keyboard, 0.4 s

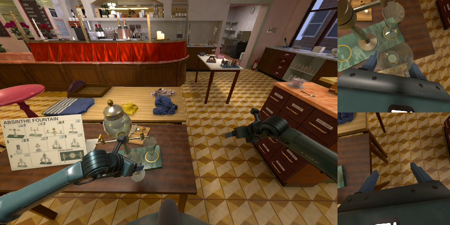R 349 443 414, -5 81 58, 100 0 9, 89. L -156 490 285, 26 84 48, 88 0 -47, 72. Base. Head 0 36. Camera 1440, 0 59 81, 100 0 0

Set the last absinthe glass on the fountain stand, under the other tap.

L> a94 f12 s5 q10 x6
